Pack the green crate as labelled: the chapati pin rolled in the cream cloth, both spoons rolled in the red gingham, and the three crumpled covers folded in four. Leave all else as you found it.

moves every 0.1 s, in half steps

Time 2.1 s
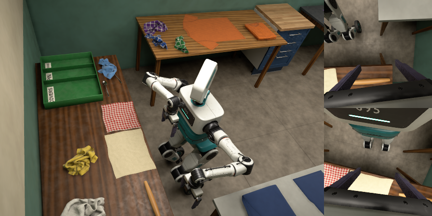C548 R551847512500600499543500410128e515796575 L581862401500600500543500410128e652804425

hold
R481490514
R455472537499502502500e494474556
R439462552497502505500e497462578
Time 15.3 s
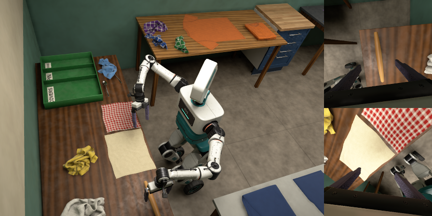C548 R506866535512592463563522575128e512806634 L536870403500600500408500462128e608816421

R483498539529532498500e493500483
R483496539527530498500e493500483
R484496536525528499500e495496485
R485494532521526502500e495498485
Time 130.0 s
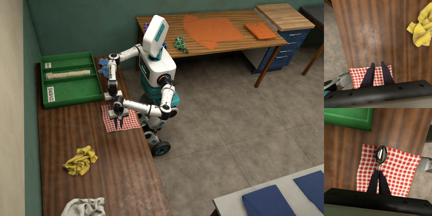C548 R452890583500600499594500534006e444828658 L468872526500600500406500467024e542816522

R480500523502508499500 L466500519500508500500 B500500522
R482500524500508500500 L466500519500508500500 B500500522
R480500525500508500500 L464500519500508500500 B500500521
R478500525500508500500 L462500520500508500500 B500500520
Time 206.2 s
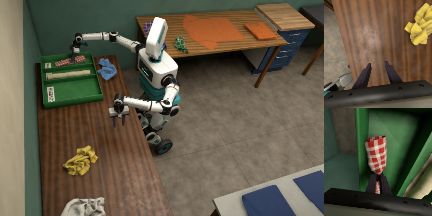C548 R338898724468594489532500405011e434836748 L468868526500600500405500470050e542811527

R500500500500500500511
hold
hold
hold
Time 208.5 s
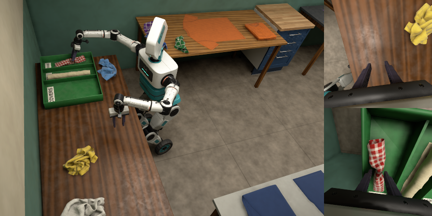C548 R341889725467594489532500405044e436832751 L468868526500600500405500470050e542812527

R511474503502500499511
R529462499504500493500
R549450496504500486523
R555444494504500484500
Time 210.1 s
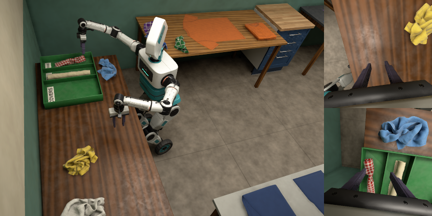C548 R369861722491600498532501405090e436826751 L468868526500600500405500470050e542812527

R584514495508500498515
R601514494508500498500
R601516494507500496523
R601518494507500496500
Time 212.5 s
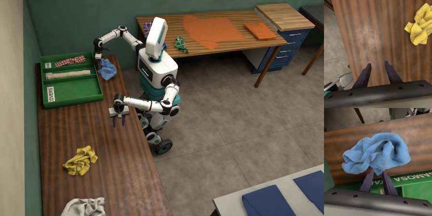C548 R407891705500600501502501400031e451830765 L468868526500600500405500470050e542812527

hold
R500500500
R500504500
R500518500
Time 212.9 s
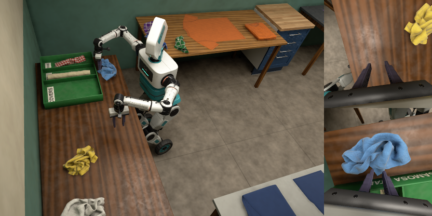C548 R406892705500600500502500400031e451830765 L468868526500600500405500470050e542812527

R500532500
R500540500
R500540500
R500528500
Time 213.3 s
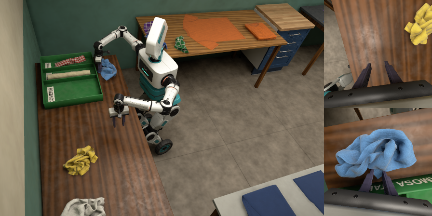C548 R406900705500600500502500400031e451831765 L468868526500600500405500470050e542812527

R500514500
R500508500
R500508500
hold
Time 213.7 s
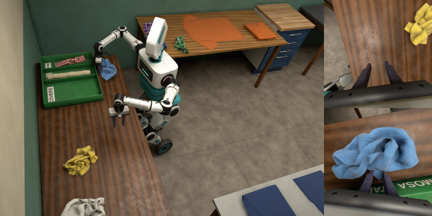C548 R406902705500600500502500400031e451831765 L468868526500600500405500470050e542812527

hold
hold
R500502500500500500493
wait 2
R501502502500500500504
hold
R500502500
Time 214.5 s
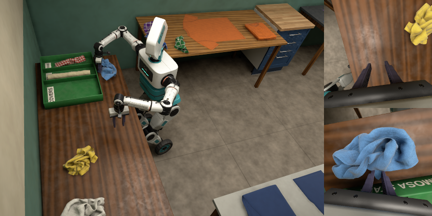C548 R406902705500600500502500400025e451831765 L468868526500600500405500470050e542812527

R500502500500500500494
hold
hold
hold
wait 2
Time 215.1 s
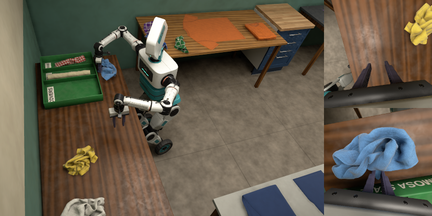C548 R406902705500600500502500400020e451831765 L468868526500600500405500470050e542812527

R500502500500500500495
hold
R500502500500500500495
hold
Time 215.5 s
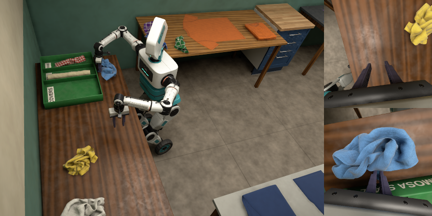C548 R406902705500600500502500400010e451831765 L468868526500600500405500470050e542812527

R500502500502500499497
hold
hold
hold
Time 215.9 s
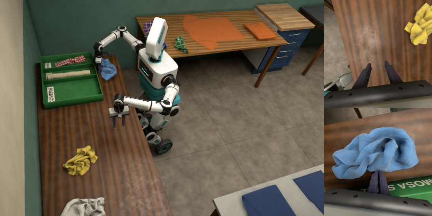C548 R407902705500600500502500400004e451831765 L468868526500600500405500470050e542812527

R500502500500500500495
hold
hold
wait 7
R501488502
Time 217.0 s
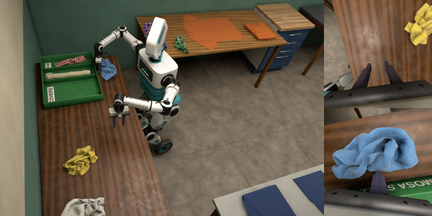C548 R407902705500600500502500400000e451831765 L468868526500600500405500470050e542812527

R500474500500500500518
R498466499
R498466499500500500536
R495466497
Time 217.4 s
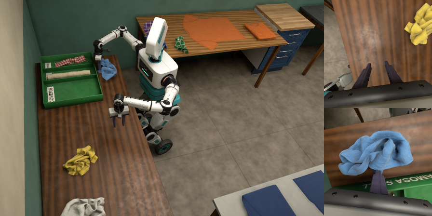C548 R406895705500600500502500400008e451831765 L468868526500600500405500470050e542812527

R495470497
R498482499
R500494500
hold
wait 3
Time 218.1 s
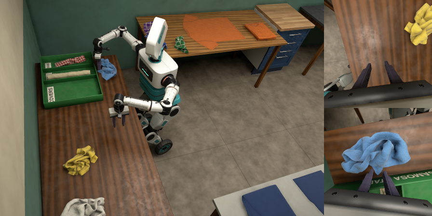C548 R406891705500600500502500400036e450831764 L468868526500600500405500470050e542812527

R502508499500492500494
R504518501500484500488
R507522502500482500500
R506520500500484500500
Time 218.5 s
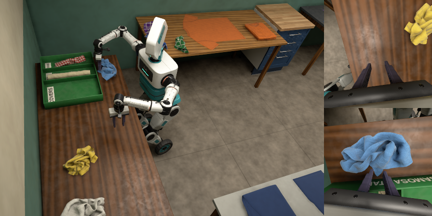C548 R406894705500600500511500401036e451831765 L468868526500600500405500470050e542812527

R504510499500490500500
hold
R500500500
hold
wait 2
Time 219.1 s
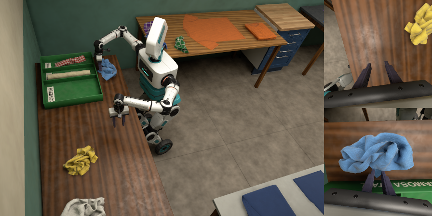C548 R407896705500600500516500401024e451831765 L468868526500600500405500470050e542812527

R500518500
R500534500
R500530500
R500516500
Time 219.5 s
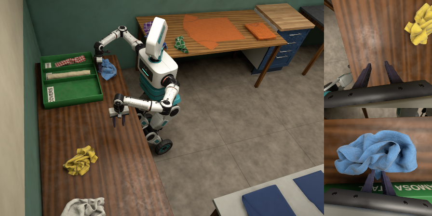C548 R407901705500600500516500401024e451831765 L468868526500600500405500470050e542812527

R500510500
R500508500
R500506500
hold
hold
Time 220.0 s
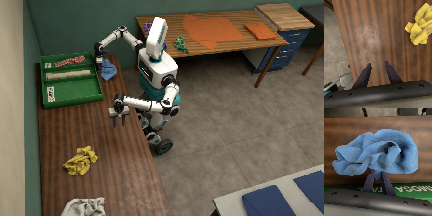C548 R407902705500600500516500401024e451831765 L468868526500600500405500470050e542811527

R501504502500500500495
hold
hold
hold
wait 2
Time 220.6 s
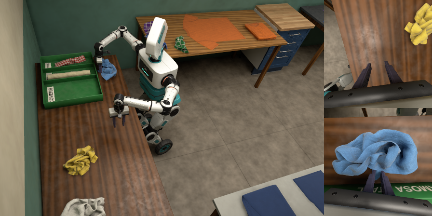C548 R407902704500600500516500401019e451831765 L468868526500600500405500470050e542812527

R498504501500500500496
hold
hold
R501504502
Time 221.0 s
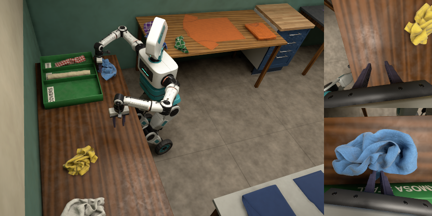C548 R407902704500600499516499401015e451831765 L468868526500600500405500470050e542812527

R501504502502500501496
hold
hold
hold
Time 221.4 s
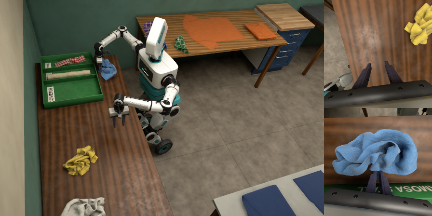C548 R407902704500600500516500401011e451831765 L468868526500600500405500470050e542812527

R501504502500500500497
hold
hold
hold
R501504502502500499497
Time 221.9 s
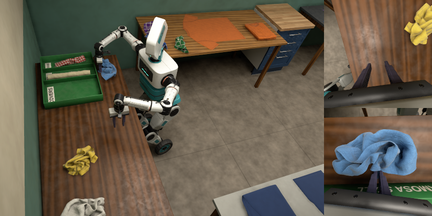C548 R407902704500600500516500401007e451831765 L468868526500600500405500470050e542812527

hold
R500504500500500500505
hold
hold
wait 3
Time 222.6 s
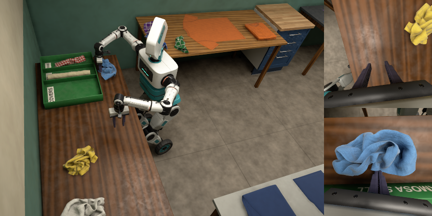C548 R407902704500600500516500401002e451831765 L468868526500600500405500470050e542812527

hold
hold
R501504502500500500495
hold
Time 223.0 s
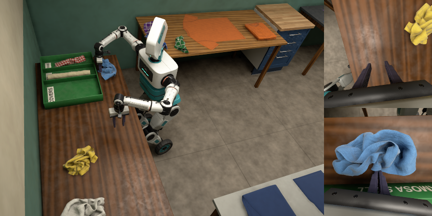C548 R407902705500600500516500401003e451831765 L468868526500600500405500470050e542812527

hold
hold
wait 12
R502480501
R505456503
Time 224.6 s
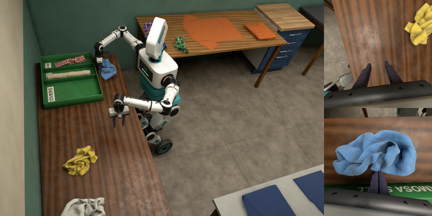C548 R407900705500600500516500401001e451831765 L468868526500600500405500470050e542812527

R507444502
R506444500
R504446501
R505446503
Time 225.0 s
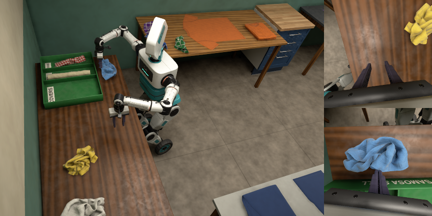C548 R408888705499600500516500401001e452830766 L468868526500600500405500470050e542812527

R507444502
R506444500500500500500 L501498502502500499511
R503444497497494509500 L501490510509500501500
R500442494492488521500 L502480520516500504522
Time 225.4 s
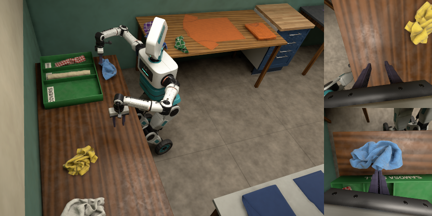C548 R410875705496600499518499402001e452829766 L468867527499600503405500470050e542812527

R500438492489484526500 L505476524519500507500
R499438490487484527500e526502517 L504476526519500507514
R499440490487484527500e524506516 L504476526518500505500
R500438492489484526500 L503474524518500505511
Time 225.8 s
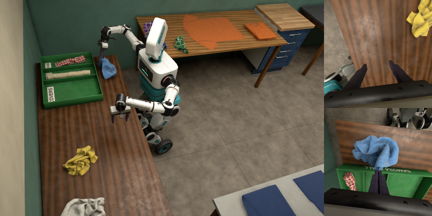C548 R410862703476596489530496405001e458830770 L469861533495598517405500470083e545812527

R501438491489484526500 L503474524519500507500
R501438489489484526500 L503476524519500507511
R499436490489484526500 L503476524518500505500
R499436490489484526500 L503476524518500505511
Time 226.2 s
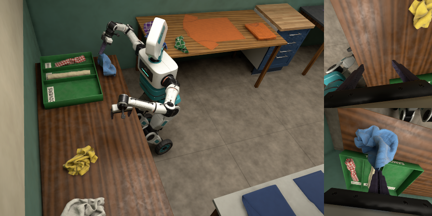C548 R410847701459588477542496409001e463830772 L469856538490595531405500470105e547813526

R501436491487484527500e519514509 L501474525518500505500e505504496
R503434489487484527500 L503474524519500507512e511500496
R501436489489484526500 L504474526519500507500e514498498
R503434489489484526500 L503474524518500505500
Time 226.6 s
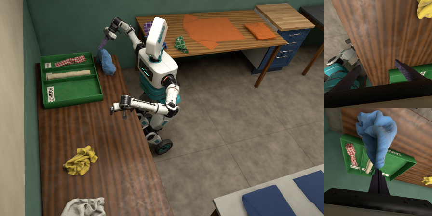C548 R410833699445576464553499415001e467833774 L470850544486589544405500470128e550814525

R503424482488488522500 L501472523519498507500
R503416476488494516500 L498472521519496507500
R504412472488496514500 L496472520519496507500
R503412474488498516500 L496472522519496509500
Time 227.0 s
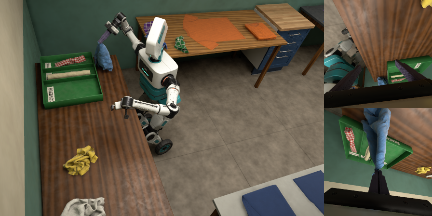C548 R411814694438563454559499419001e461830771 L470843549481581555405499468128e552815525

R503412474488498516500 L496472522519494509500
R504412474488496516500 L496470522519494507500
R504412474488496516500 L496470520521496506500
R504410474488498516500 L498470520521496506500
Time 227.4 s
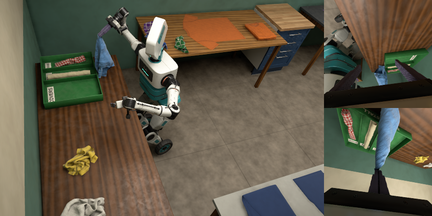C548 R412795689432551448561500421001e449823763 L469837554474571566407499464128e555817524

R504410474488498516500e463458461 L498472520519496509500
R504412474488496516500 L496470520519496509500
R504410474488496516500 L498470520519496507500e516504499
R504410474488498516500 L498470521519496507500e518504499
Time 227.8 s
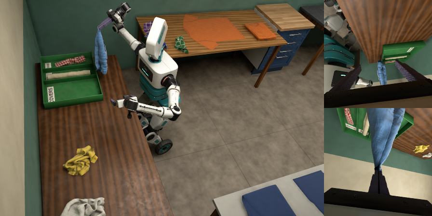C548 R413774683428538442563500422001e442813754 L468830558468559574408499461128e558819524

R505410475486498517500 L498470520519496509500e518508499
R506418477488496514500 L497472518519496507500
R502450487492498509500 L497482511512496505500
R501484496
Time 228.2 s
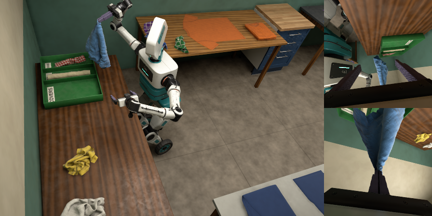C548 R414758678426527438564500423001e439805747 L468825562463547580409500458128e561820523

R500498500
hold
hold
hold
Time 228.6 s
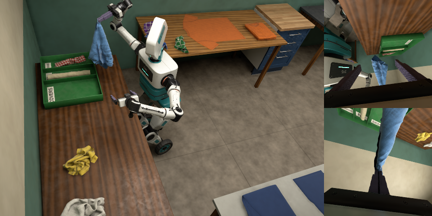C548 R414758678426526438564500423001e439805747 L468824562462547580409500457128e561821523

hold
hold
hold
hold
